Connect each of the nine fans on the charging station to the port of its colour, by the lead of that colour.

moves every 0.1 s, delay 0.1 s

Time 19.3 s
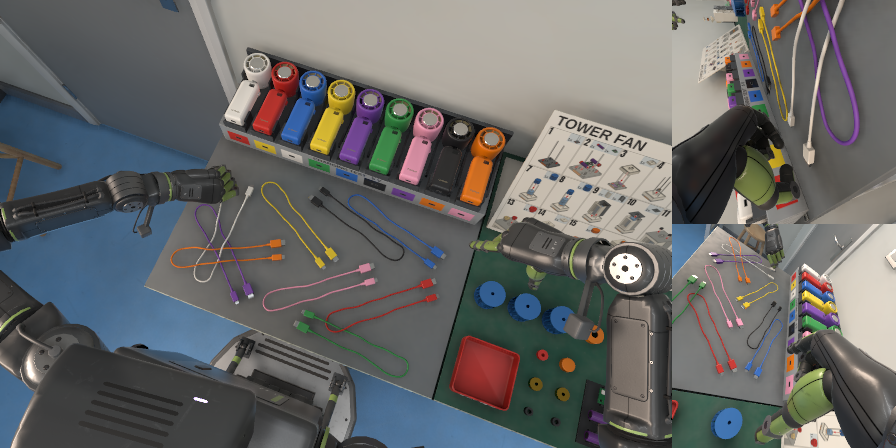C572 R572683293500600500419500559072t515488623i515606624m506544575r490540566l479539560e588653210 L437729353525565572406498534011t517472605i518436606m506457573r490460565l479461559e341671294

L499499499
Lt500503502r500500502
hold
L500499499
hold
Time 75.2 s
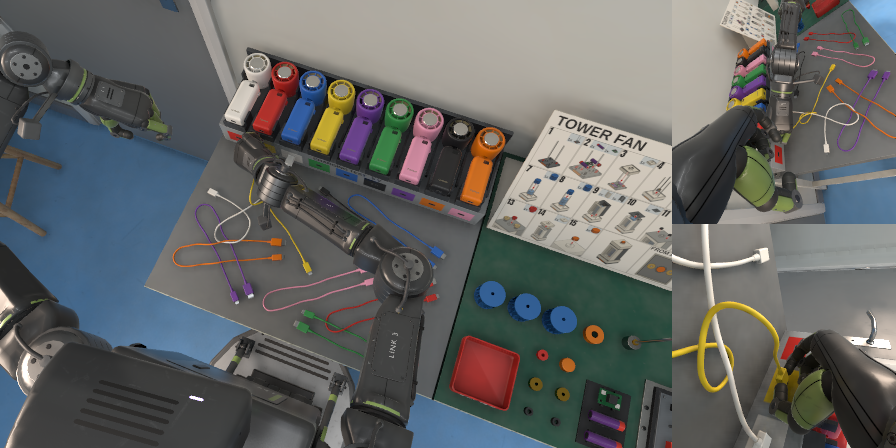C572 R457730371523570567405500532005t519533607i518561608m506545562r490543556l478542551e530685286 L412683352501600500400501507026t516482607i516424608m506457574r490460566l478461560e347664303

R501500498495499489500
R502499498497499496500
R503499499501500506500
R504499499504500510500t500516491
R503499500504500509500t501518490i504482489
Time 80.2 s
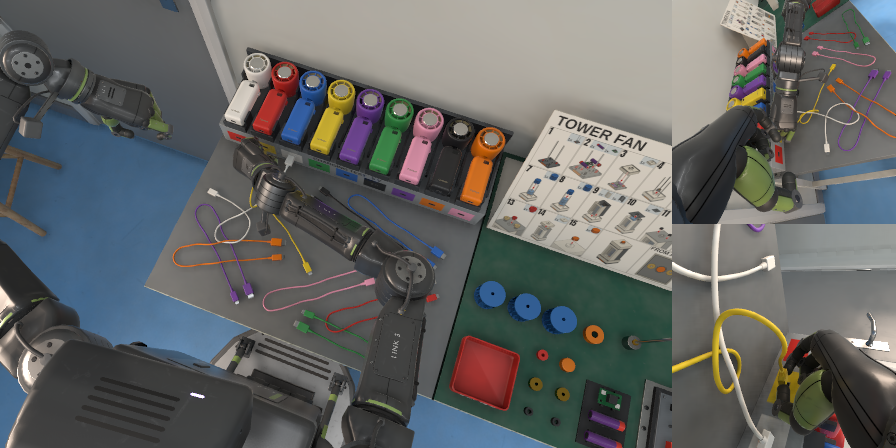C572 R456730366524569568406501533004t516533607i518561608m506545562r490543556l478542551e531689285 L413683353501600500400501507026t516482607i516424608m506457574r490460566l478461560e347664303

Rt501507497i501490494
R500499499
hold
hold
hold
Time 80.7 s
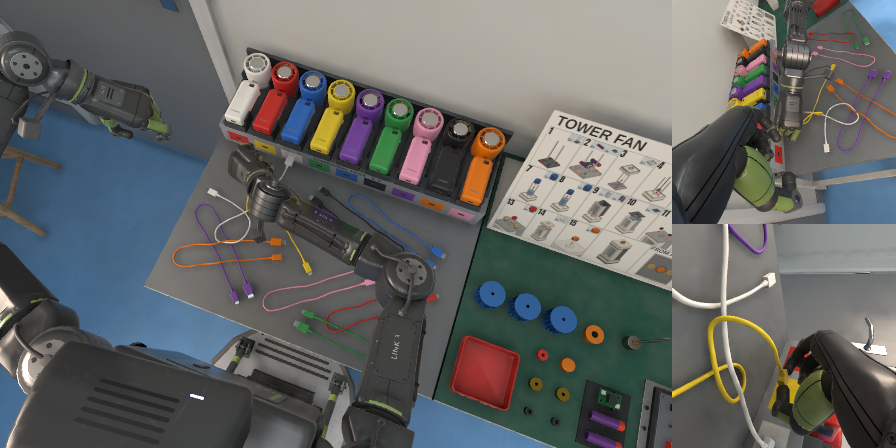C572 R455730364524569568406501533005t516532607i518560608m506545562r490543556l478542551e531689285 L412683352501600500400501507026t516482607i516424608m506457574r490460566l478461560e347664303

R499488498
R495478496
R486482491502501500500
R477492487503501500500e486500504
R475502486503501500500
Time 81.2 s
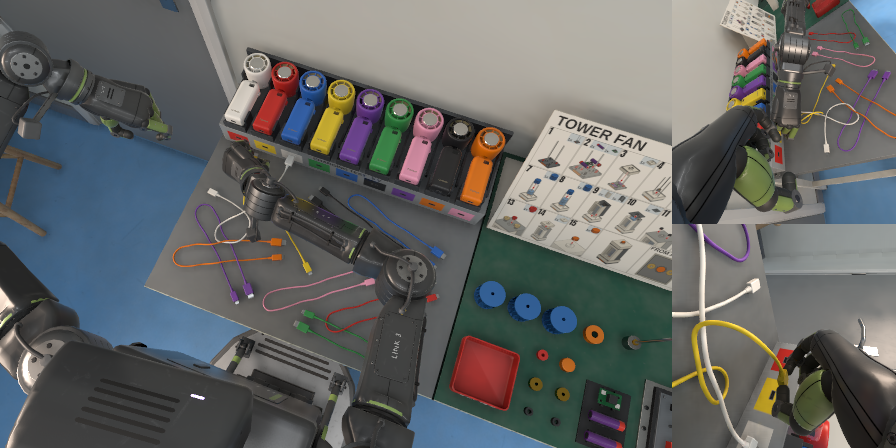C572 R452724363525568569406501533005t516532607i518560608m506545562r490543556l478542551e530687286 L412683352501600500400501507026t516482607i516424608m506457574r490460566l478461560e347664303

R480511489502502499500
R489520492
R496524496501500500500
R500523498
R500519498t501506497i501493496
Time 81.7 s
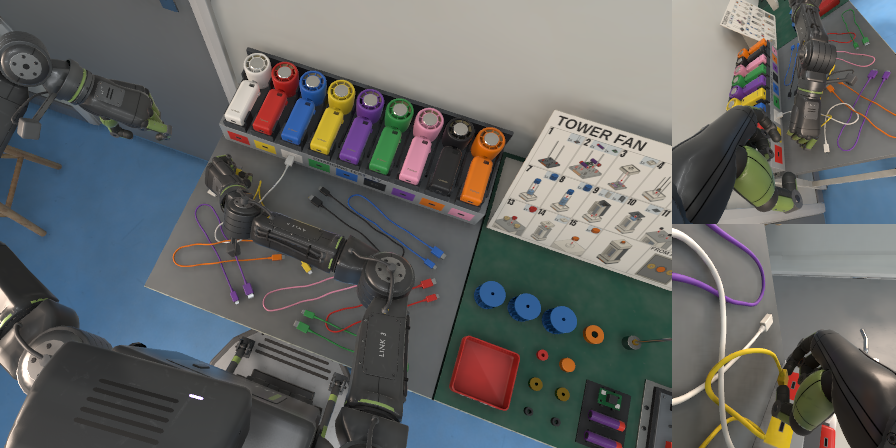C572 R443733358526565571406500535005t516532607i518560608m506545562r490543556l478542551e523694285 L412683352501600500400501507026t516482607i516424608m506457574r490460566l478461560e347664303

R500510499t500502499i500498499
Rt500499500i500501500
Rt500496501i500503500
Rt500494500i500505499
Rt500493500i499507499m500499505r500498504l500498504
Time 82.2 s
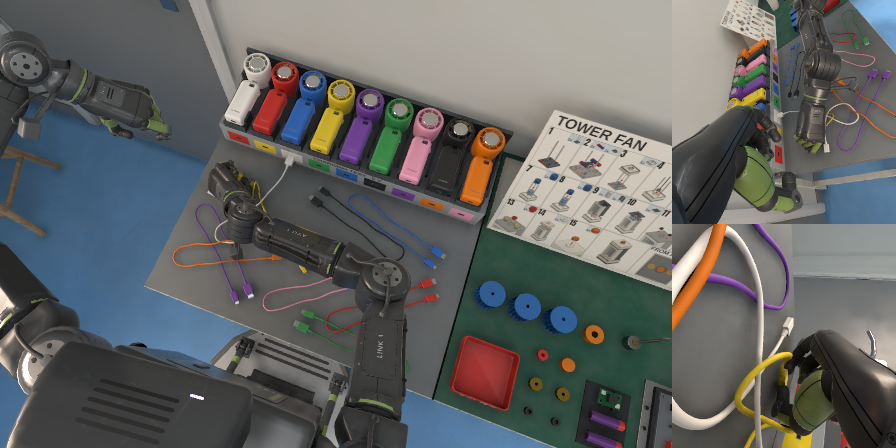C572 R443737358526565571406500535009t516530607i518562608m506545562r490543556l478542551e522696284 L412683352501600500400501507026t516482607i516424608m506457574r490460566l478461560e347664303

Rt501497499i499505500m500499506r500499503l500499503
Rm500500506r500498506l501498506
Rt501501500i500500501m500500506l500500503
Rt501501500m500500506l500500503
R501498499i500499500r500500502l500500502
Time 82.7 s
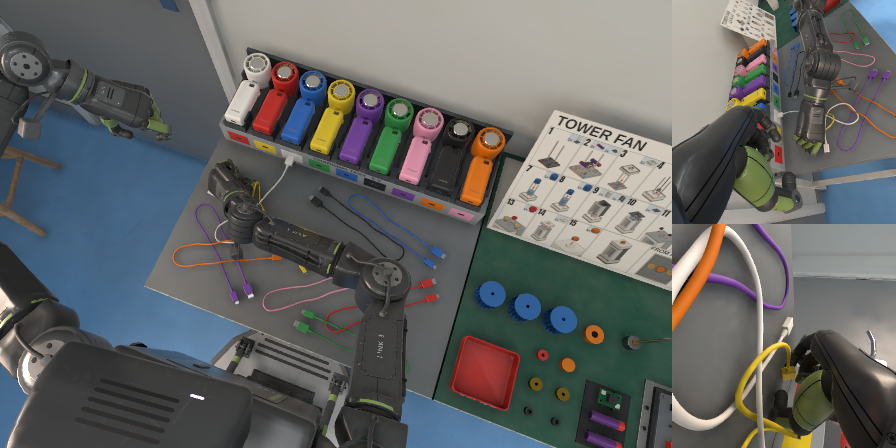C572 R443737358526565571406500535015t516526607i517568608m506544571r490540562l478540556e522696284 L412683352501600500400501507026t516482607i516424608m506457574r490460566l478461560e347664303

R501492499r500500502
R501485499r500500502
R501482499r500500502l501500501
R500482499r500500502
R500483498
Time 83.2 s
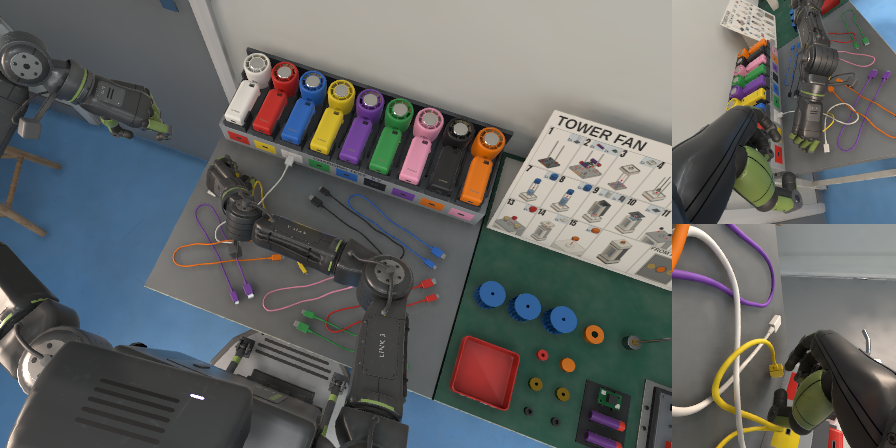C572 R443731358526565571406500535014t517526606i517567608m506544574r490540565l479540559e523693285 L412683352501600500400501507026t516482607i516424608m506457574r490460566l478461560e347664303

R500485498l500499501
R501491499
R501496499
hold
hold
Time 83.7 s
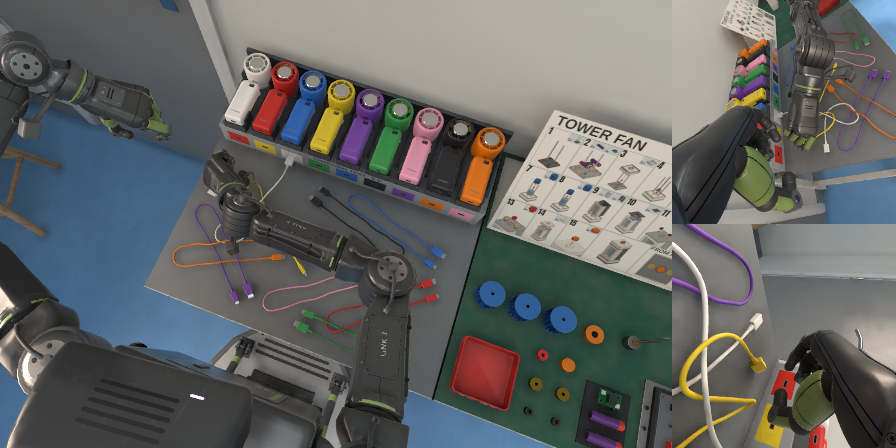C572 R443726358526565571406500535014t517526606i517567608m506544574r490540566l479539560e524691286 L412683352501600500400501507026t516482607i516424608m506457574r490460566l478461560e347664303

hold
hold
hold
hold
hold
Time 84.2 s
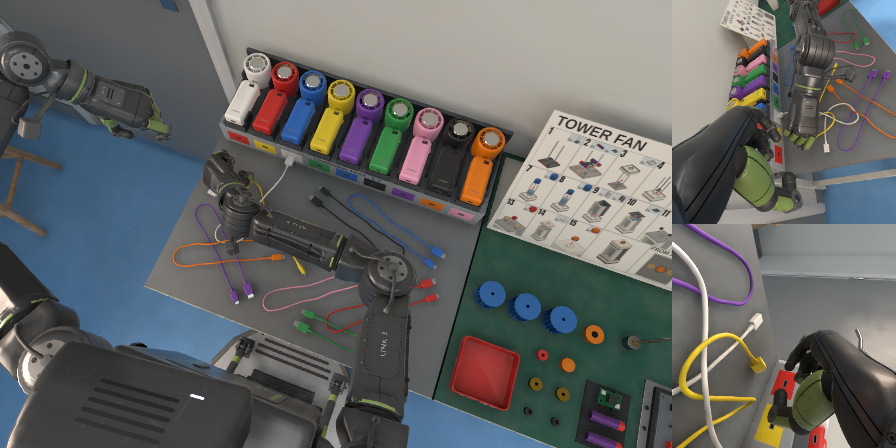C572 R443726358526565571406500535014t517526606i517567608m506544574r490540566l479539560e524691286 L412683352501600500400501507026t516482607i516424608m506457574r490460566l478461560e347664303

hold
R511494494t499495500i499505500 Lt501495500i501505500
R522488489t499494500i499506500e523492497
R534480483497501502500t499493500i499507500e535486495 Li500505500
R542474478494502503500 Li500504500
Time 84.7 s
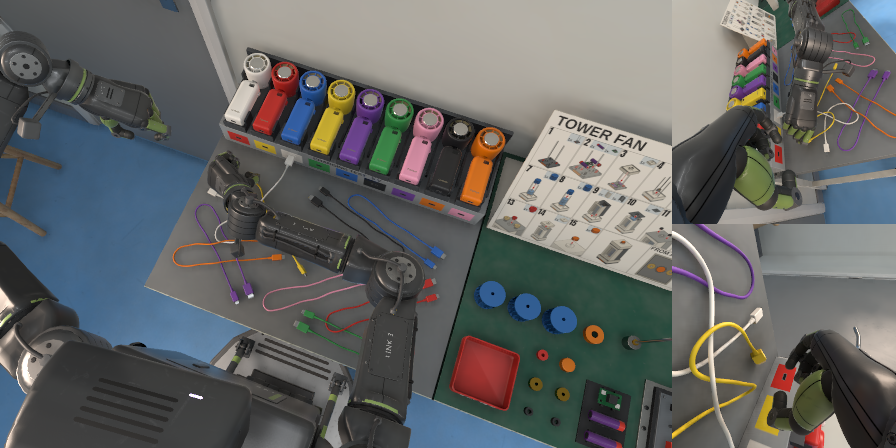C572 R450723355526566571406500535021t516522606i517572608m506544574r490540566l479539560e534687285 L412683352501600500400501507020t517478607i517429608m506457574r490460566l478461560e347664303

R548469476492503503500
R551466475491503503500 Lt500498500
R552466474490503504500 Lt499501500
R553466474490504504500 L501500499501501501500t499499499i500502499l501500499
R554468474490504504500e541476470 L507503498506501501500t500500499i500501499
